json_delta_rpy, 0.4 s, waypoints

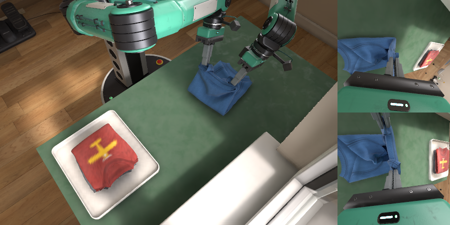R 463 -16 130, 29 -45 -84, 4 -87 48, 2. L 594 -9 132, -15 -49 -86, 4 -87 49, 5. Base. Camera 834 -524 846, -38 32 -87, 69 72 -3

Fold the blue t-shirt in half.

{"right": {"position": {"x": -1.8, "y": 39.2, "z": -21.6}, "rotation": {"roll": -4.9, "pitch": -0.5, "yaw": 0.0}, "grip": 0.00}, "left": {"position": {"x": -1.1, "y": 39.1, "z": -20.6}, "rotation": {"roll": -4.9, "pitch": -0.5, "yaw": 0.0}, "grip": 0.06}}
